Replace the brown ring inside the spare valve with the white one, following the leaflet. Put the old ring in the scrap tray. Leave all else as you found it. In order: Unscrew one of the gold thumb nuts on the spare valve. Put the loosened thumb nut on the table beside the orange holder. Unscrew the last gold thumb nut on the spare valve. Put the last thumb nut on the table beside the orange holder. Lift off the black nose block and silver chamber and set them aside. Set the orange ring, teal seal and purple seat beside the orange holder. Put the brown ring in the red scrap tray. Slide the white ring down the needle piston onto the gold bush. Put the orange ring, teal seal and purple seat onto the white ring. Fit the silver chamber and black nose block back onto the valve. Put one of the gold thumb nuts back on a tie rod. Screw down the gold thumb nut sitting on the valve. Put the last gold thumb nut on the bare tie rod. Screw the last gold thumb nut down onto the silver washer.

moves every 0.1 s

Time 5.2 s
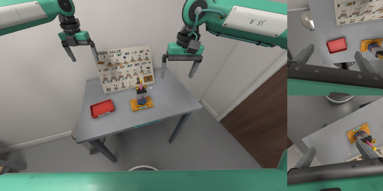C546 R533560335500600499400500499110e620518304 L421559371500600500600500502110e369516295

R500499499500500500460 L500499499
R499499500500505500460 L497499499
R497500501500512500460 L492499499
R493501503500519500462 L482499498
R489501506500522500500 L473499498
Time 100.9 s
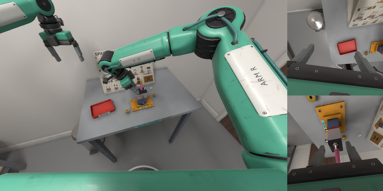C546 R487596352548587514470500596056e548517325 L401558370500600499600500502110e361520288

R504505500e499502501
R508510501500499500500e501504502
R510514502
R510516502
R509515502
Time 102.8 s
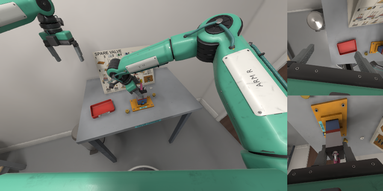C546 R492604354548587514470501595040e551520326 L401558370500600499600500502110e361520288

R501479498
R501474498
R501473498
R501474499
R501475499
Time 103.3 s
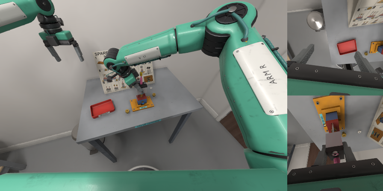C546 R492593354547587515470501595040e553514324 L401558370500600499600500502110e361520288

R501475498
R502474497
R503475494
R505485486e504489495
R506499477e505493497
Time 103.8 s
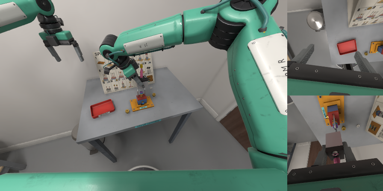C546 R493582351547587514470501595040e555508321 L401559370500600499600500502110e361520288

R508515471e506500500
R509526467e505506503
R509535468e502511506
R508541471e498516508
R507546477e494521510
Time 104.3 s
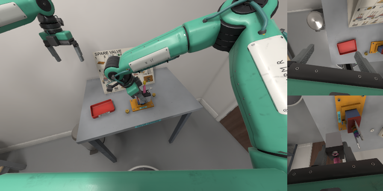C546 R497597336548587515470501595040e557511323 L401558370500600499600500502110e361520288

R505547482e493524511
R503544488e491524510
R502539492e489522508
R502529495
R501520498
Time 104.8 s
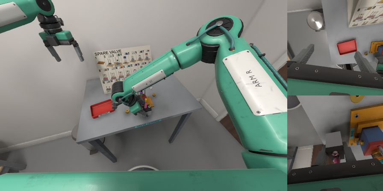C546 R499619330548587514470501595040e553522327 L401558370500600499600500502110e361520288

R501512499
R501507499
hold
hold
hold
hold
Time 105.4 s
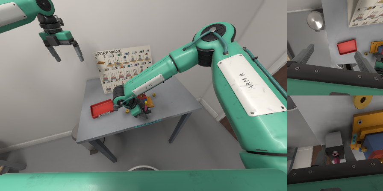C546 R499624330548587514470501595040e552525328 L401558370500600499600500502110e361520288

R501499499
R501500499
R501501499
R501498499
hold
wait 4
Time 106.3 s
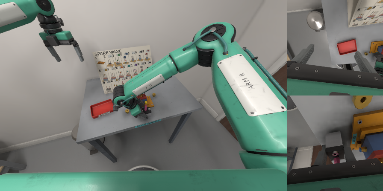C546 R499624330548587514470501595040e552525328 L401558370500600499600500502110e361520288

R500498499500500500512
R501499499
R501500499
R499496498
R495489497
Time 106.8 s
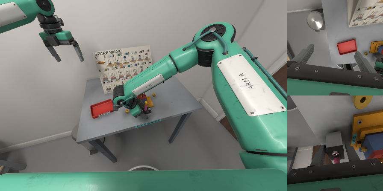C546 R499623330548587514470501595052e552525328 L401558370500600499600500502110e361520288

R490480496
R486472495
R484463497
R483456501
R487457506499500503500
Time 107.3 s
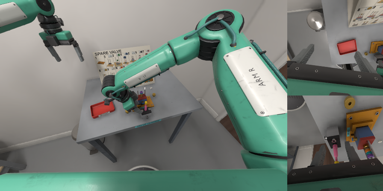C546 R491607329548587514470501595052e549517325 L401558370500600499600500502110e361520288

R492463512498500508500
R499471517497501512500
R503478520496501515500
R506483523495500516500
R509486527495500517500
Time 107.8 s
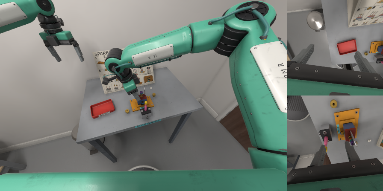C546 R489592339527596508470501595052e564515325 L401558370500600499600500502110e361520288

R510492527495500517500e540514502
R509497524495500517500e536517502
R508508521496500514500
R508521521497500509500
R507530515498500505500
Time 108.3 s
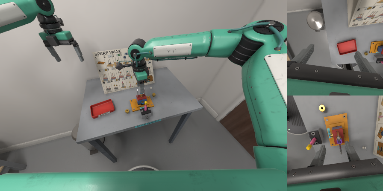C546 R493595352501600499470501595052e581525326 L401558370500600500600500502110e361520288

R504531508
R502526502
R501520499
R501512498
R501504499
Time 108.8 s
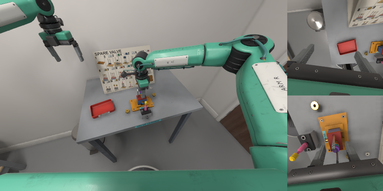C546 R494607354500600499470501595052e582532328 L401558370500600499600500502110e361520288

R501500499
hold
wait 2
R501499499501500500461
hold
hold
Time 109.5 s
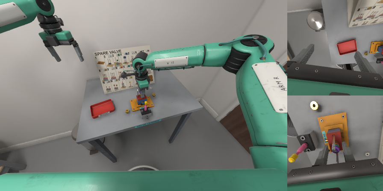C546 R494608354500600500470500596026e582532328 L401558370500600499600500502110e361520288

hold
hold
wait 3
R501497499
R501490499
R501481499
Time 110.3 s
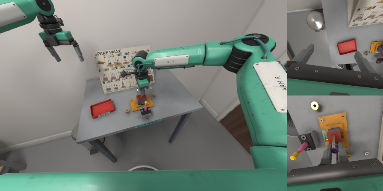C546 R494605354500600500470500595017e582531328 L401558370500600499600500502110e361520288

R501473498e499488497
R499469498e497484496
R492465497
R483468496
R471486494
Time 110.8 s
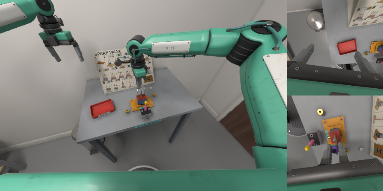C546 R489589354500600500470500596017e579523326 L401558370500600499600500502110e361520288

R462509493
R460528493
R464538493
R472545494e470522507
R481549496
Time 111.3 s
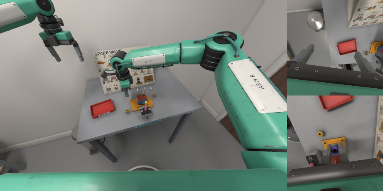C546 R470608350500600499470501596017e561530330 L401558370500600499600500502110e361520288

R488552497501499500500
R494551499
R498542499
R500530499
R501517499
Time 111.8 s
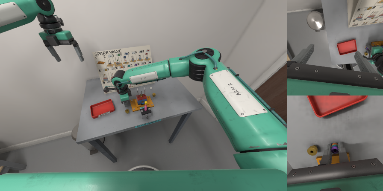C546 R467630350500600500470500595017e555544332 L401558370500600499600500502110e361520288

R501509499
hold
hold
R501500499500500500513
hold
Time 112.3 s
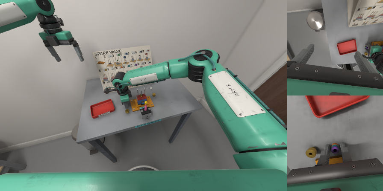C546 R467631350500600500470500595031e554545333 L401558370500600499600500502110e361520288

hold
R501494499
R501486499
R501473499500500501500
R501461499
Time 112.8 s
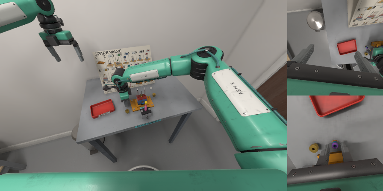C546 R467623350500600500470500595030e555542332 L401558370500600499600500502110e361520288

R504451499
R508447499
R516447501e515472494
R524451503e522473493
R535460505
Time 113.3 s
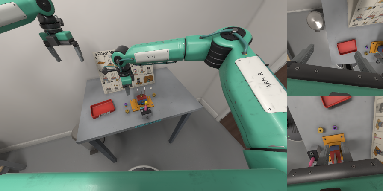C546 R475597351499600500469500595030e564528329 L401559370500600499600500502110e361520288

R545471506
R546491506
R539513506
R526529504
R513534502
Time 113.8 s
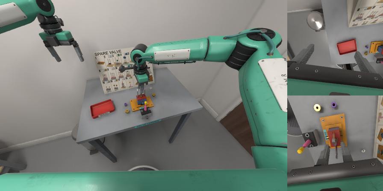C546 R494601355499600500469500595030e582528327 L401559370500600499600500502110e361520288

R504531500
R502523499
R501513499
Re497502501
hold
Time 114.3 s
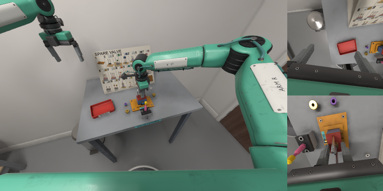C546 R494609355500600500469500595030e582533328 L401559370500600499600500502110e361520288

R501499499
R501500499500500500482
hold
R501499499
hold
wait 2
